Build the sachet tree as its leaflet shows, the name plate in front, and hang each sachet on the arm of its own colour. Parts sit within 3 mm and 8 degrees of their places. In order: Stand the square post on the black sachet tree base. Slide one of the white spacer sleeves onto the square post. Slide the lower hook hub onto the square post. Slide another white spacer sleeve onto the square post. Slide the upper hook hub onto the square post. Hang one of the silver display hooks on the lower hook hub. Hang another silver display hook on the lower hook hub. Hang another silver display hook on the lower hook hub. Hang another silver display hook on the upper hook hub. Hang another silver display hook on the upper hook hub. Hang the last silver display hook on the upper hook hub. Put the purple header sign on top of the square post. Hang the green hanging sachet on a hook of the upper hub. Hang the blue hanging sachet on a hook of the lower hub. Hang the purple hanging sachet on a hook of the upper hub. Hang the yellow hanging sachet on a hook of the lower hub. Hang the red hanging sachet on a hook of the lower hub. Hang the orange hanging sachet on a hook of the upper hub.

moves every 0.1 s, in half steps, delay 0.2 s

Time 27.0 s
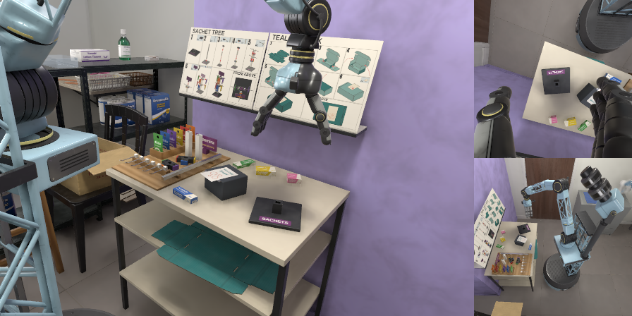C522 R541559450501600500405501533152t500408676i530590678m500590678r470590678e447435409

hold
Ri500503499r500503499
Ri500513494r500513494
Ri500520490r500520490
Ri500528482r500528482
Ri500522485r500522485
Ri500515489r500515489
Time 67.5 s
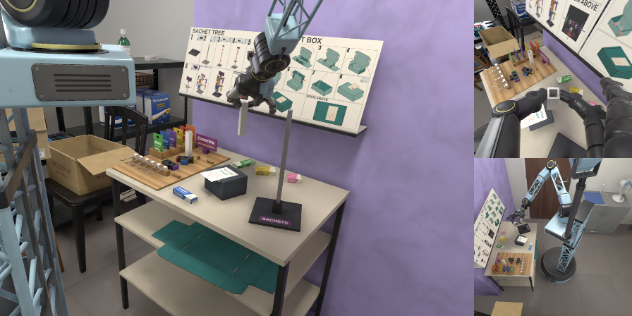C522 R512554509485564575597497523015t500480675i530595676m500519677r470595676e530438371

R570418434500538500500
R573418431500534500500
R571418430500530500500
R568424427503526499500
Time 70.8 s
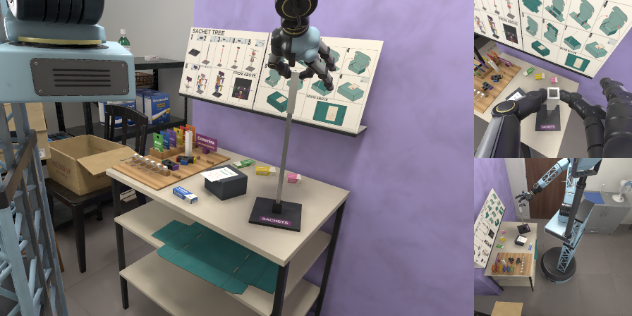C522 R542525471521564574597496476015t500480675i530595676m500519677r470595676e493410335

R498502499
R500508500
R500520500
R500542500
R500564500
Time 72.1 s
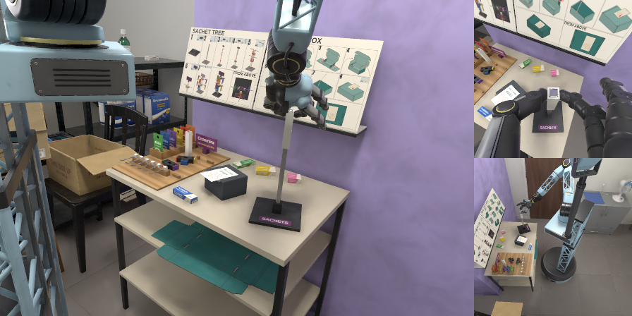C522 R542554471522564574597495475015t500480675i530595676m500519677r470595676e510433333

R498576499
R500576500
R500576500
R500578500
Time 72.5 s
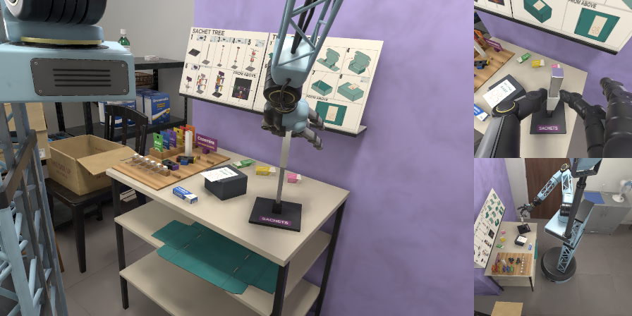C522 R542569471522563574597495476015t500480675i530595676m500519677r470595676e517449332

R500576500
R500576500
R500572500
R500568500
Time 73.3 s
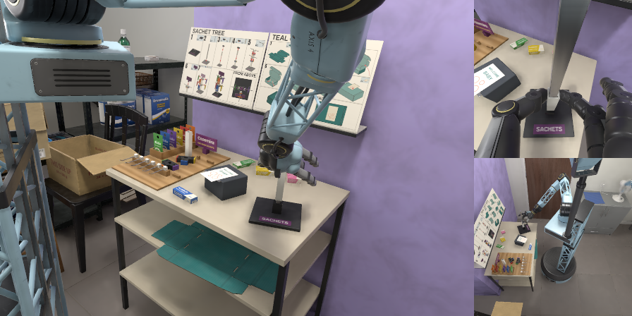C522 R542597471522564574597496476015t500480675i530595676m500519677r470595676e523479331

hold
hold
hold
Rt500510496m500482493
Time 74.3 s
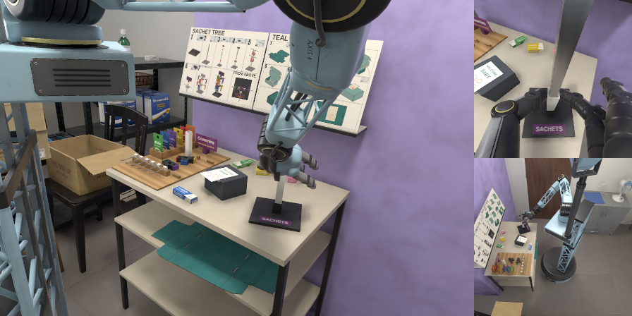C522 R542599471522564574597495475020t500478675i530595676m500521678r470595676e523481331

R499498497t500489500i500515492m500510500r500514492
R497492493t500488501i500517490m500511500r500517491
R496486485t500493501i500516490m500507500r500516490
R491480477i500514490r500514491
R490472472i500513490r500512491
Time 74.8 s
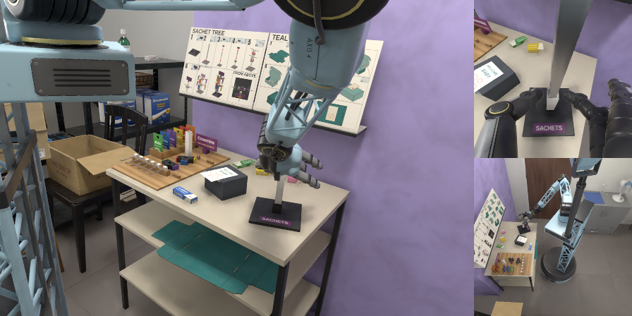C522 R542598470522564574597495475038t500468675i530609669m500530678r470609669e522480331

R489454469i500510492r500510493
R489434469497498501500r500506495
R486410471
R484394473496496502500
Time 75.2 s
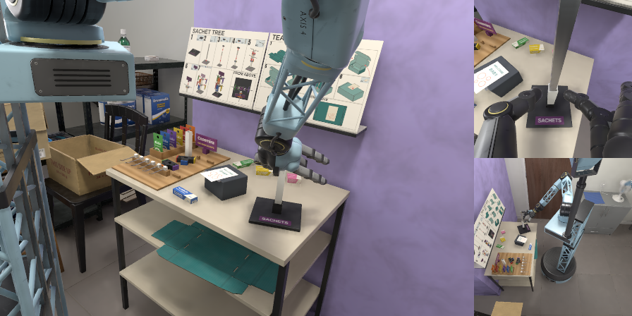C522 R540591465522564574597495475041t500467676i530623659m500531678r470622659e518474326

R481382478496496502500i500501499r500501499e452362499
R483378486493494503500e446362505
R481382499493494503500e447370518
R482386509493494503500e448372531
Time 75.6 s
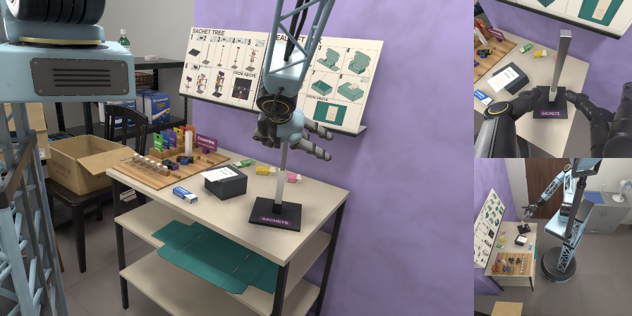C522 R537569459520566572597495477041t500467676i530624657m500531678r470624657e511449325

R479394524494494501500
R475410548494494501500
R473420566493492503500
R466444588492492502500e506418603
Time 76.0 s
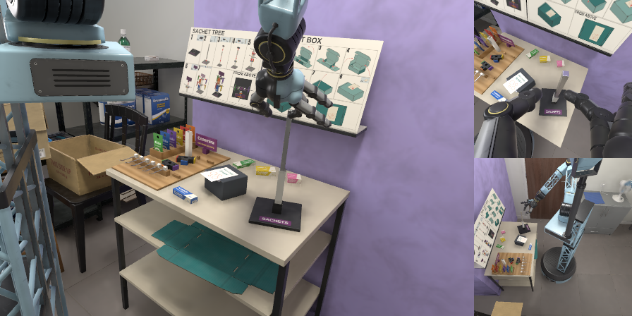C522 R533548462517570569598496481041t500467676i530625657m500531678r470625657e501423330

R460470600492494502500e527450607
R455500607493494503500e553486605
R457520604494494501500e563510600
R452536600494496501500e576536592
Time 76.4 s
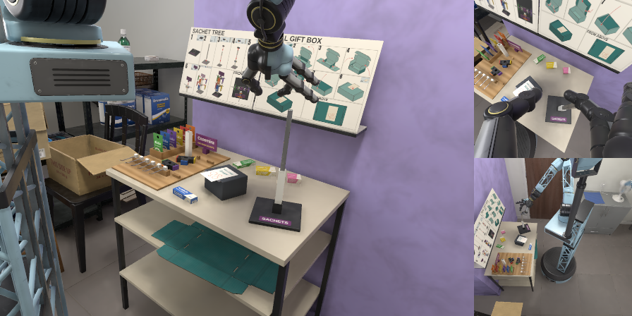C522 R526538479513574565599496485041t500467676i530625657m500531678r470625657e501406350

R447548597494496501500
R443558597494496501500
R441568595
R438574589496498499500
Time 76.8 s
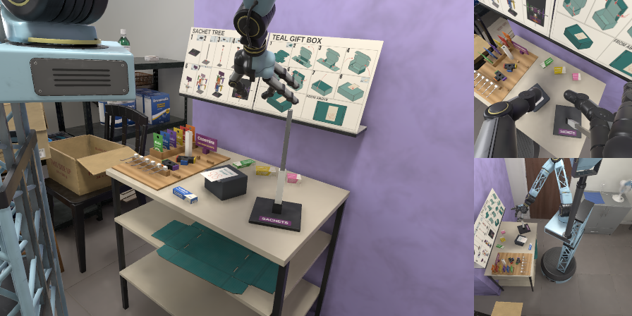C522 R516546500510577563599497488041t500467676i530625657m500531678r470625657e515411370

R436580582496498499500e575610603
R433582578496498499500
R431586574497498501500
R429586570498498499500
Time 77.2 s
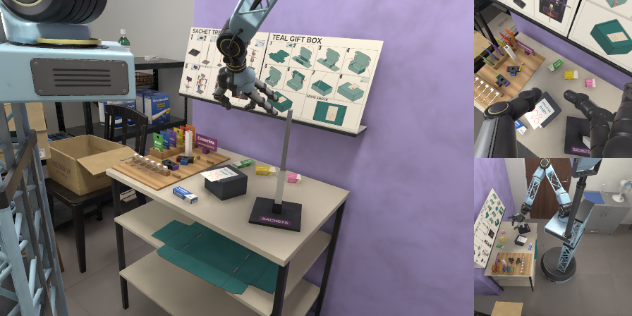C522 R503562517508579561599497490041t500467676i530625657m500531678r470625657e531430391

R428588565498498499500e533622606
R426590561497498501500e521622605
R423592557e511622603
R420592552497500501500e500624601
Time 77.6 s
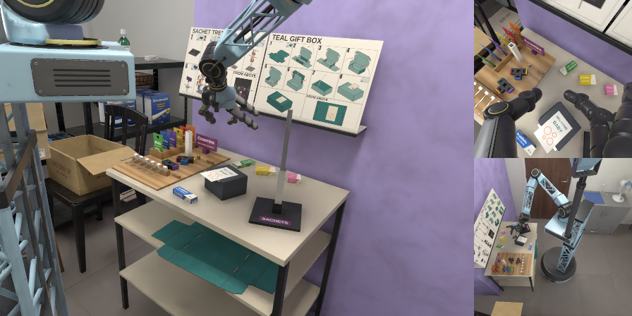C522 R489579531507580560600497492041t500467676i530625657m500531678r470625657e541454413

R419592549498500499500
R418592544498500499500
R416592540498498499500
R415590537e468608584
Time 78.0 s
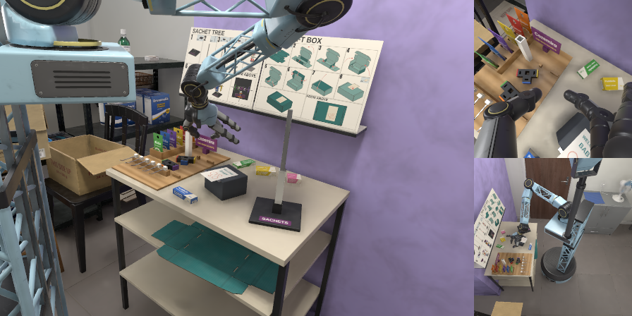C522 R473598542507581558600497493041t500467676i530625657m500531678r470625657e541478433

R420584531e466606569
R432570522499500502500e470584552
R455546513e477554535
R477522509500500500500e488526518
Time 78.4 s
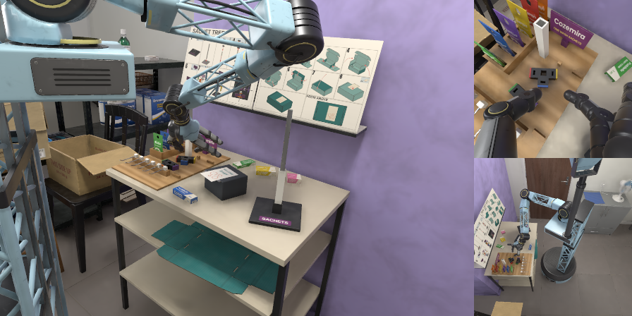C522 R457616549507582557600496494041t500467676i530625657m500531678r470625657e535499450

R492506502e497510505
hold
hold
hold
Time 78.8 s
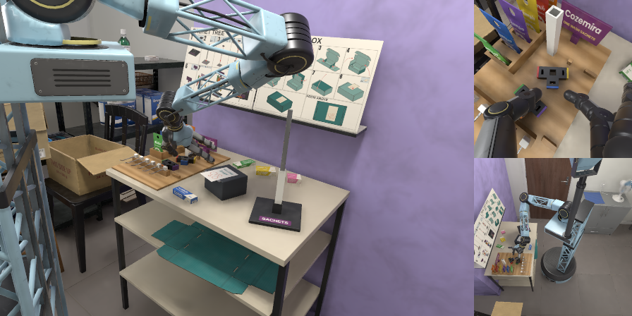C522 R452621550506582557600497494041t500467676i530625657m500531678r470625657e532507456

R501504503
R500510507
R502520516
R501528520
R502532523502500501500
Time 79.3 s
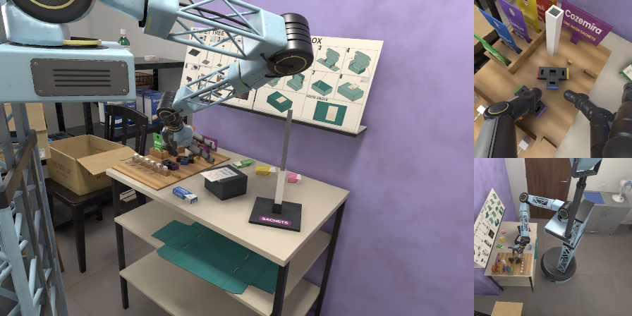C522 R452621551506582557600497494041t500467676i530625657m500531678r470625657e532507456

R501528520
R502524516
R501520513
R501514510
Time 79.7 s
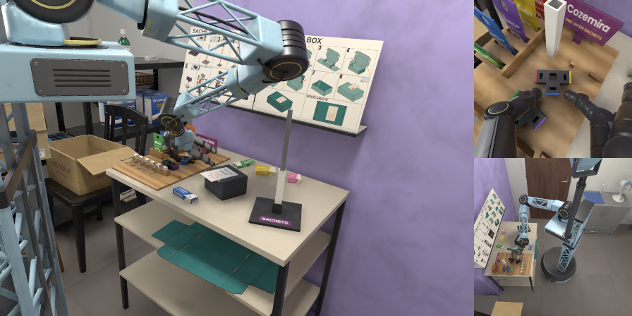C522 R452627555506582558600497494041t500467676i530625657m500531678r470625657e530511458

R500508507
hold
hold
hold
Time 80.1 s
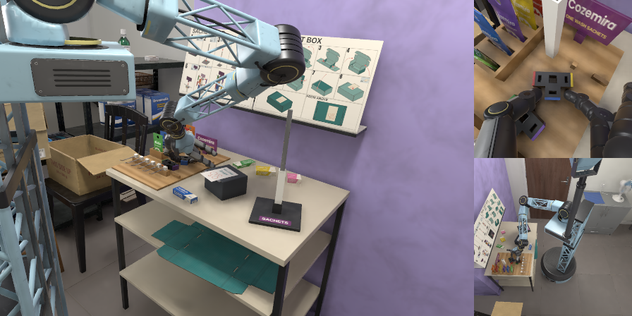C522 R453630558506582558600497494041t500467676i530625657m500531678r470625657e528513460

Rt500503500m500498500
Rt500505500m500496500
hold
Rt500505500m500496500
Rt500505500m500496500
Rt500505500m500496500
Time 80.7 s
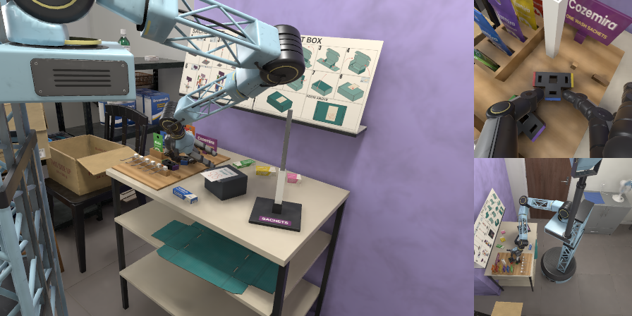C522 R453630558506581558600497494033t500471676i530625657m500528678r470625657e528513460

Rt500505500m500496500
Rt500503499m500496499
Rt500511496i500494505m500482494r500494505
Rt500519492i500493506m500470487r500493506
Rt500521491i500493506m500467485r500493506
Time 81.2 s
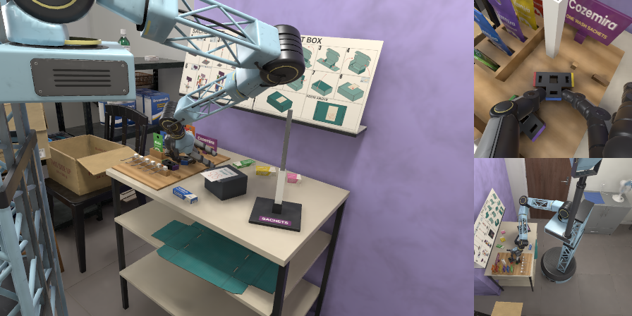C522 R453630558506581558600497494026t500475676i530625657m500525678r470625657e528513460

R500498500t500522491i500492506m500467485r500492506
R500492500i500492506r500492506
R500482500i500492506r500492506e505490496
R507470493i500492505r500492505e509480489
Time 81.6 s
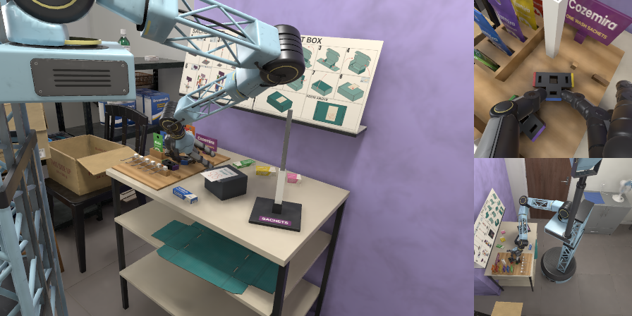C522 R453630558506582558600497494023t500477675i530615664m500523677r470615664e528513460

R519460482i500492505r500492505e517468478
R535448468i500492505r500492505e528450461
R548438457500502500500i500492505r500492504e538438443
R560424449e538424432
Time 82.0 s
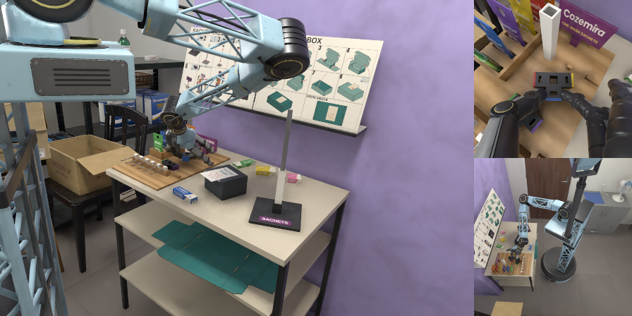C522 R455624555506581558600497494023t500477675i530606671m500523677r470606671e530509458

R567416443500504500500
R569412440i500499500r500495502
R570410438499504502500
R572408440e521386408
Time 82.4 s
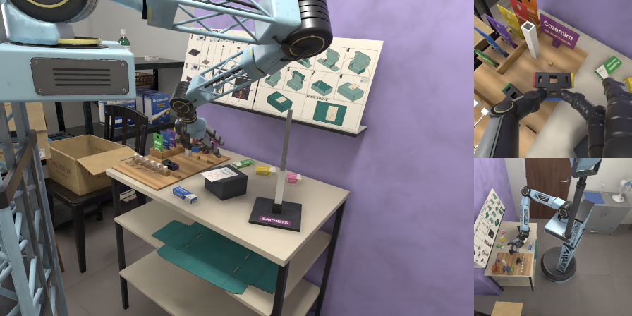C522 R467609545507581558600497491023t500477675i530599675m500523677r470599674e538495444

R572408440498502499500i500498501e514386403
R572406440498502499500e502378407
R569406440500504500500
R570406441500504500500
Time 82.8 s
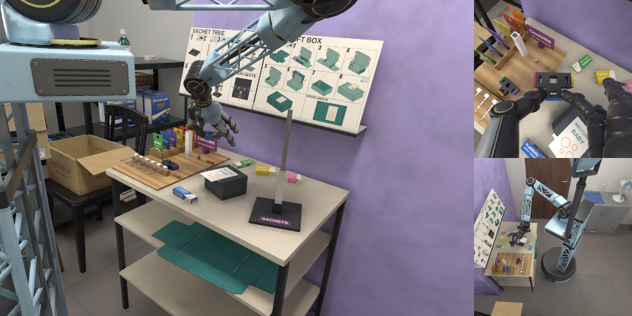C522 R481591533508582557599497490023t500477675i530598675m500523677r470595676e543473426

R569406440500504500500
R568408442500504500500
R563412441e446372411
R562416443500502500500e436376419
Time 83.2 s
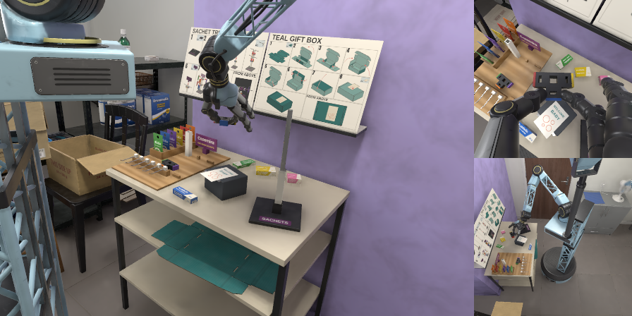C522 R495572521510582557599497487023t500477675i530597676m500523677r470595676e539448407

R560418442500504500500e428378428
R558422442e424388430
R557428440500504500500e420398437
R555434438e412400448
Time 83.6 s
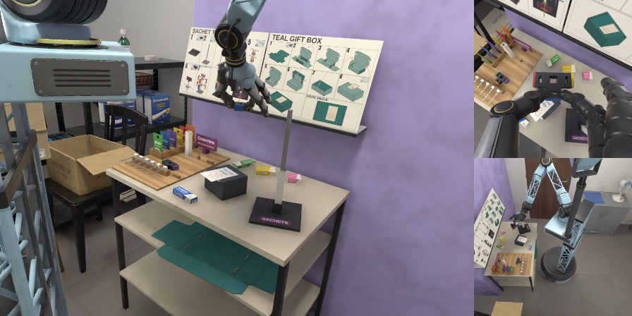C522 R507555509512581557599497484023t500477675i530597676m500523677r470595676e527422391

R555438431500504500500e404398460
R559442422e397402467
R561450408500504500500
R563466395500504500500
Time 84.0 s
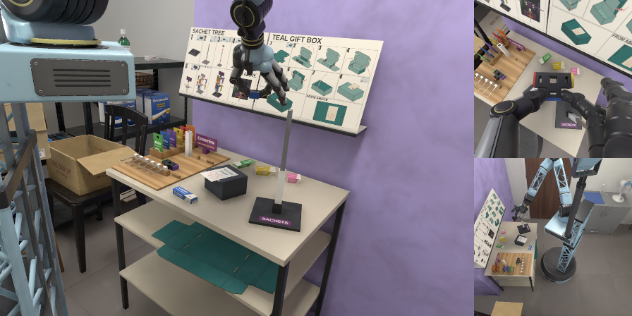C522 R518542496513582556598497482023t500477675i530597676m500523677r470595676e510402380

R558484387
R556502383500502500500
R549516386500502500500
R542526393500504500500
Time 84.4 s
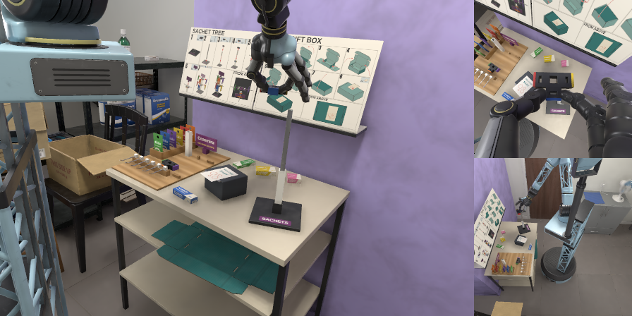C522 R530535475514581556598497480023t500477675i530597676m500523677r470595676e492388372

R532526416
R520520448
R509510475
R503504492
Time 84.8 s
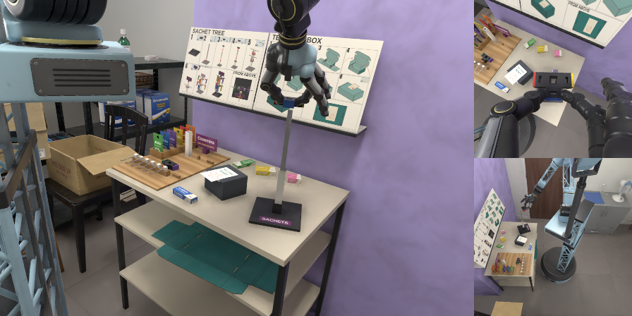C522 R538540455515581556598497478023t500477675i530597676m500523677r470595676e489390360

R501500496
hold
hold
R499500502
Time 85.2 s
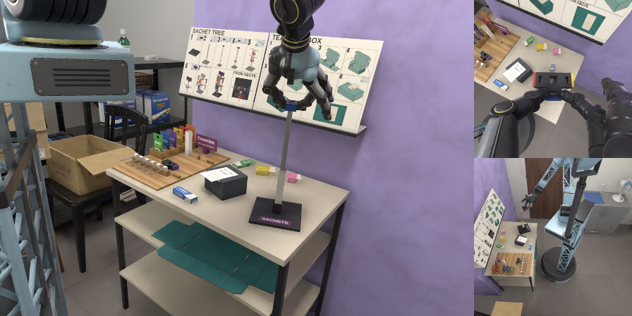C522 R539541453515581556598497478023t500477675i530597676m500523677r470595676e489391359

hold
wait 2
R501500506
R503500514
R504502529500502500500
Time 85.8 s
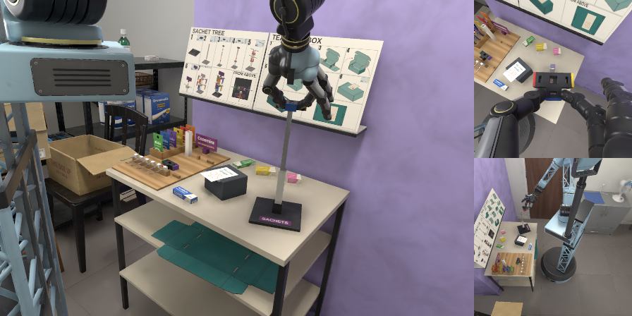C522 R539541453515582556598497478023t500477675i530597676m500523677r470595676e489391359

R505502539502504501500
R506502545503504499500
R507504540
R504508529501502498500
